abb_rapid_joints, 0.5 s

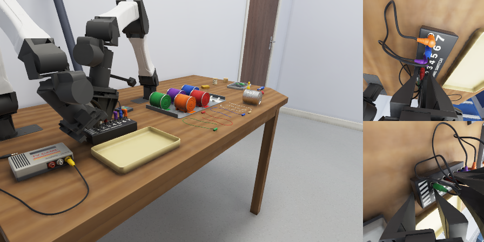R joints 14 4 129 37 59 18, 280 -141 29, 1 53 -85, 2 85 53, 47. L joints 60 32 76 59 82 -31, 268 -72 60, -2 -25 -97, 100 -4 -1, 24. Camera 878 -446 314, -59 72 -36, 77 64 3
T_ROB_R: MoveAbsJ [14.3,3.7,129.1,37.5,59.1,18.5], vmax, fine, tool0;
T_ROB_R: g_MoveTo 46.7;
T_ROB_L: MoveAbsJ [60.5,32.1,76.5,59.2,81.8,-30.7], vmax, fine, tool0;
T_ROB_L: g_MoveTo 24.1;

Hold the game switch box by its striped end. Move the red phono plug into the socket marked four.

T_ROB_R: g_MoveTo 46.0;
T_ROB_L: MoveAbsJ [60.6,32.4,76.3,59.2,81.8,-30.6], vmax, fine, tool0;
